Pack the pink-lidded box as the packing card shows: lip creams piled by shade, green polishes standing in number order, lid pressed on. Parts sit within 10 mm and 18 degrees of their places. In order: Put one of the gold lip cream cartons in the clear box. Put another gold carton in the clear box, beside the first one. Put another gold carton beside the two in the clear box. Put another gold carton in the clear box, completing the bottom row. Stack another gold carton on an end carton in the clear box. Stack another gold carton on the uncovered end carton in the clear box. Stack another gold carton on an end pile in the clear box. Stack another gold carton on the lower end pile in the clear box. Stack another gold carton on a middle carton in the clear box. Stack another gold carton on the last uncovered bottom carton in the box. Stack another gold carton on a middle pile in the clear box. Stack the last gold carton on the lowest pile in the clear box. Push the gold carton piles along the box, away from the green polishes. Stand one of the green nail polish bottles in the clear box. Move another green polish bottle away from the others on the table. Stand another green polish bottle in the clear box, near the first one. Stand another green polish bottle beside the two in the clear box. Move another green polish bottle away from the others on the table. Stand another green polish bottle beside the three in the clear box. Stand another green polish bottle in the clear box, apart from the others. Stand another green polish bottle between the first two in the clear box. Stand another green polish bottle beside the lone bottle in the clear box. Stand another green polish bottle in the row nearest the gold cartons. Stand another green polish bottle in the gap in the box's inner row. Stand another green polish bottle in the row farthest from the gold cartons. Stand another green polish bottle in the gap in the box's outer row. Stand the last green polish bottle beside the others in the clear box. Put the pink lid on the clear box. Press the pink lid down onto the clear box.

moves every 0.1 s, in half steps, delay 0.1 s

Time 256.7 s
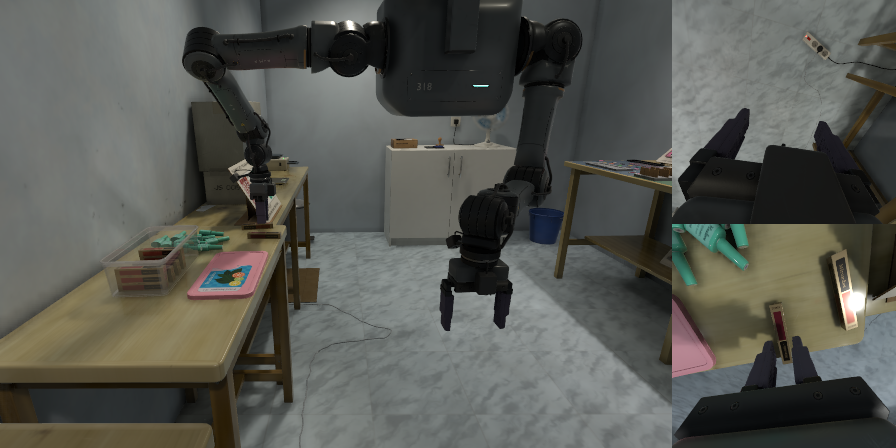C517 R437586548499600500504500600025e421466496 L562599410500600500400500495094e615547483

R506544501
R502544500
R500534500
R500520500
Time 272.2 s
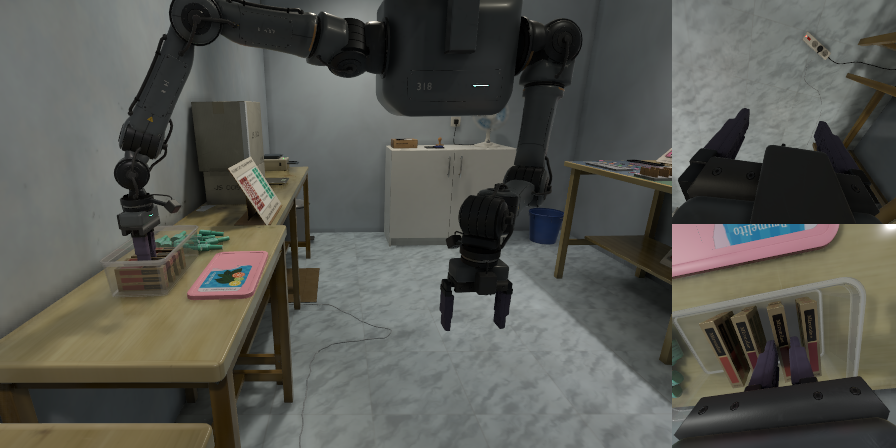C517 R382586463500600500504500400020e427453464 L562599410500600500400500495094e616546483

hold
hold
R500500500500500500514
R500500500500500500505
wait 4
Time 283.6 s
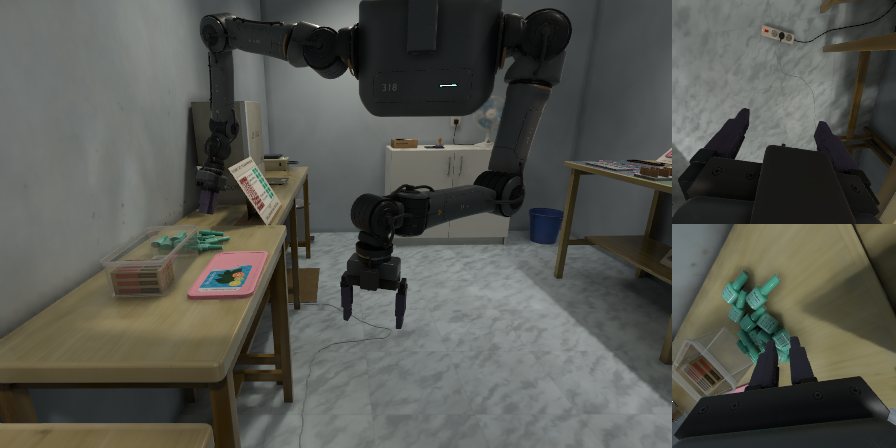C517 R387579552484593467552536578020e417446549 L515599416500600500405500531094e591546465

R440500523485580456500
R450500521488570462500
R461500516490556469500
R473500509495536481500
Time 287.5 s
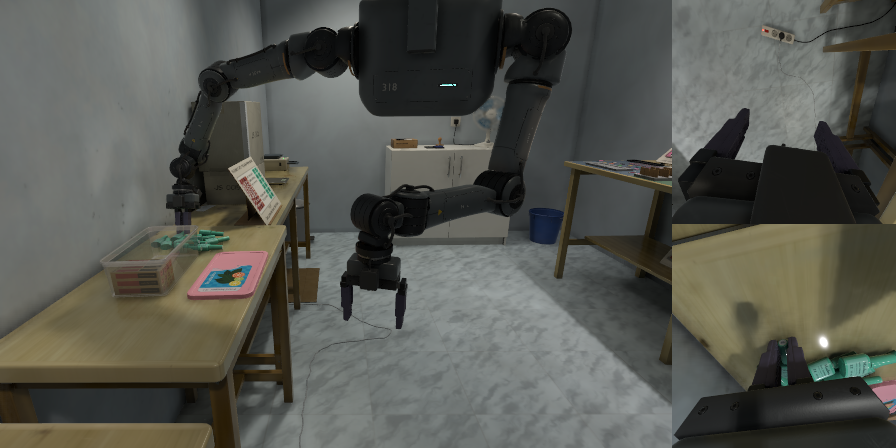C517 R367598555500596471600500499014e414478544 L515599416500600500405500531094e591546465

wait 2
R500500500500500500496
R500500500500500500509
hold
R500490500498500500500
R500472500494500500500
R500450500487500499500
R500430500484500500500
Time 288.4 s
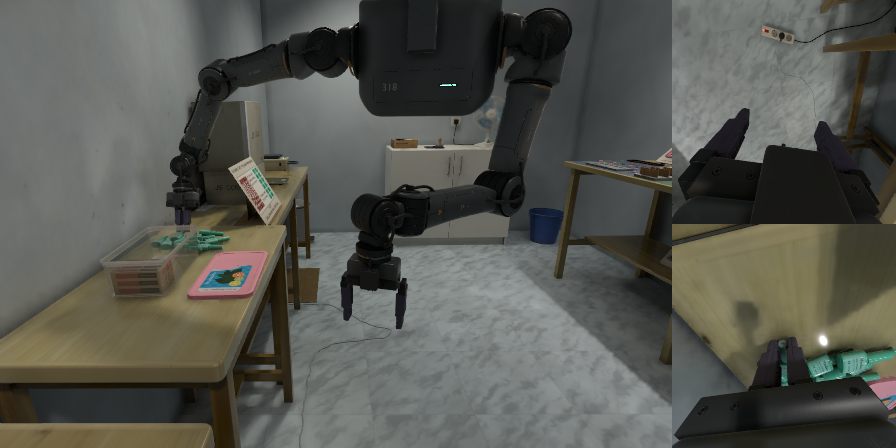C517 R367595555500595469600500499014e414476544 L515599416500600500405500531094e591546465

R500416498482500501500
R499408496480498501509
R501416489487488505500
R506436474497470513500
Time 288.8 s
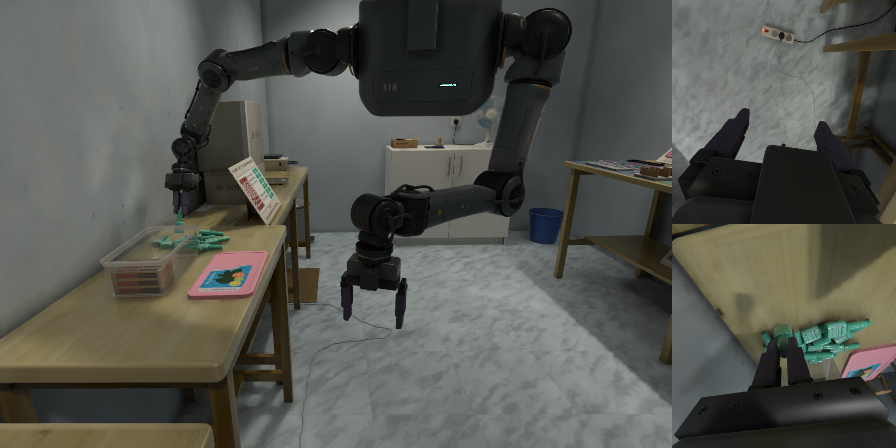C517 R367578555499590457600501499014e414470546 L515599416500600500405500531094e591546465

R509450461505458519500
R510456450514446523500
R511462437523432527500e501394430
R514464424528418528500e500408403
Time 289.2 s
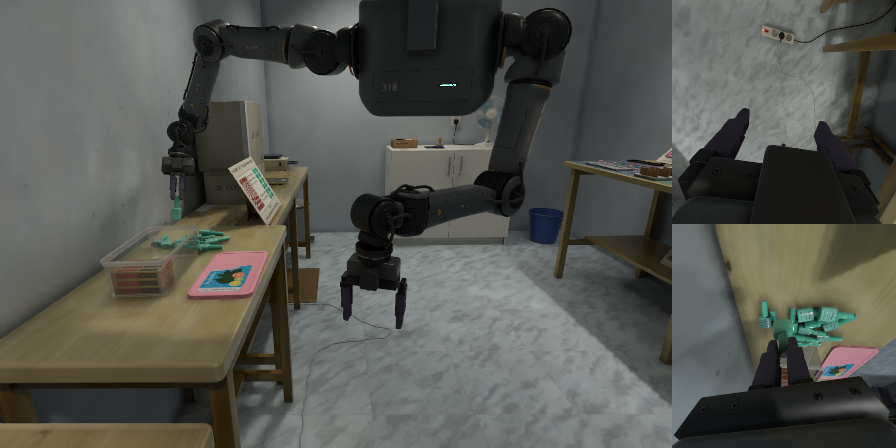C517 R368565547499592460595514529014e414448542 L515599416500600500405500531094e591546465

R517466419531408525500
R516470417532404521500
R515478422531406515500
R513486431527416510500e518480376
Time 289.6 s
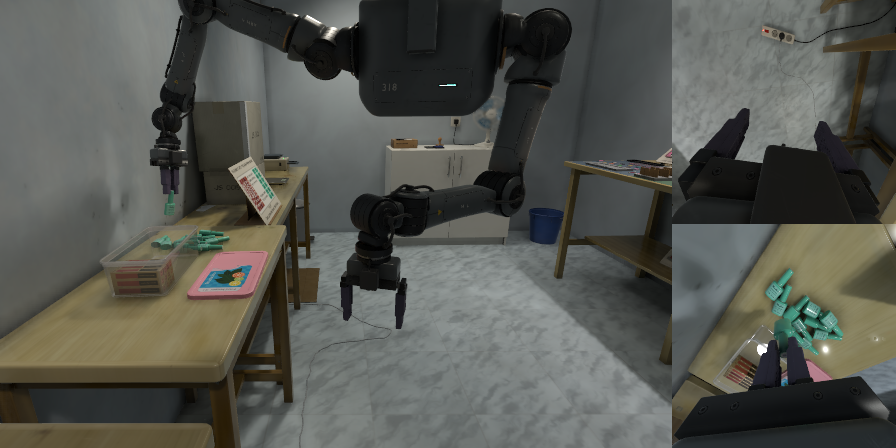C517 R372558530500598482551516584014e415430518 L514599416500600500405500531094e591546465

R511494446522434505500e518492401
R509498463515454502500e515494445
R503498481506476500500e508492482
R500498492502490500500e502494500
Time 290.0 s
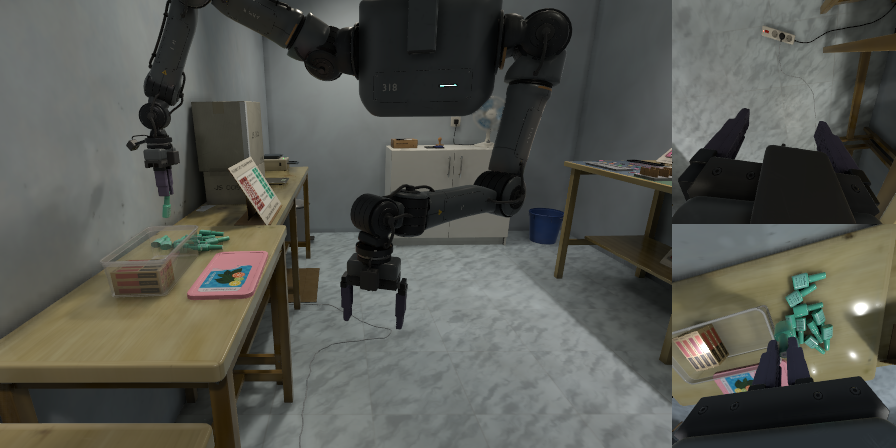C517 R374556518500600499502501600014e419427497 L515599415500600500405500531094e591547465

Re501496504
hold
hold
hold
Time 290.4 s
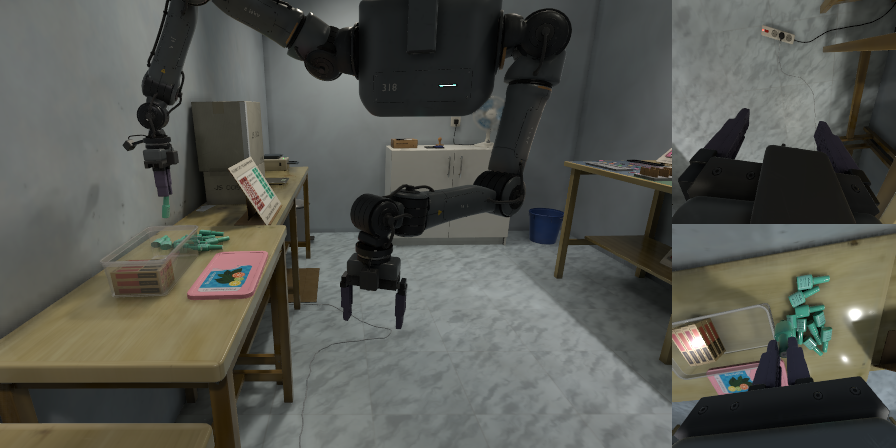C517 R375556517500600500497500600014e419426497 L515599416500600500405500531094e591546465

hold
R502500485501502496500
R506500467499504490500
R510502448498506484500
R511504439499508480500
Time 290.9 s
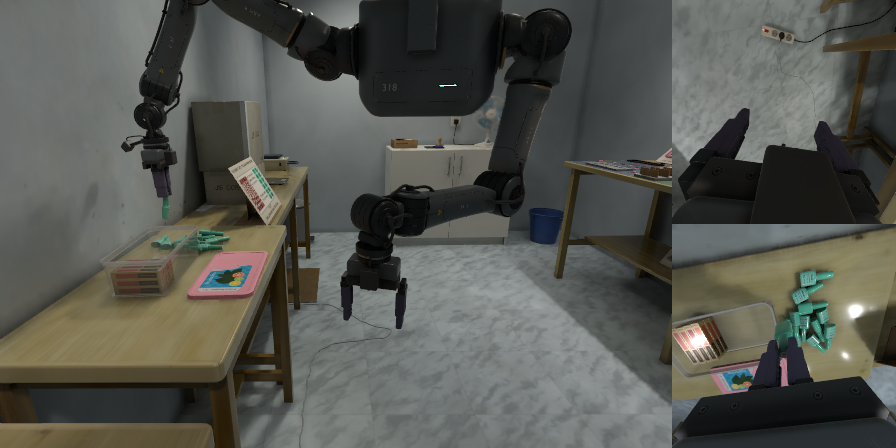C517 R375556513504600500499500600014e419426496 L515599416500600500405500531094e591546465

R511510452500506484500
R506518467499504490500
R502526485
R501534496
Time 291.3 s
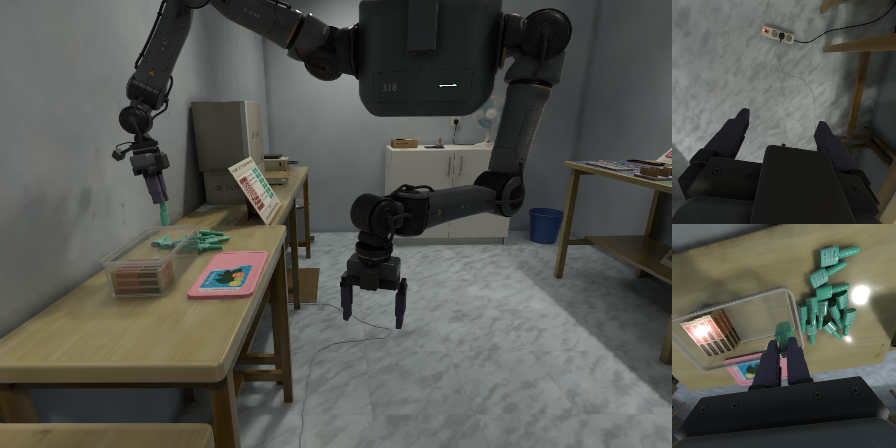C517 R377558503516599499503501600014e418429496 L515599416500600500405500531094e591546465

R500544500498500500500
R500554502e481538521
R500554500
R500548500e485536520
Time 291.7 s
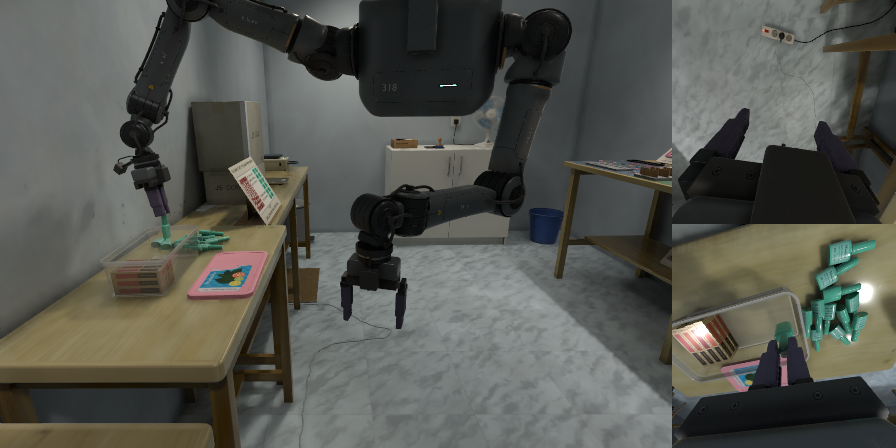C517 R377568502516599498504501600014e414437499 L515599416500600500405500531094e591546465

R498544500e486534524
R500540500e488530526
R500534500e489528523
R500528500e491524523
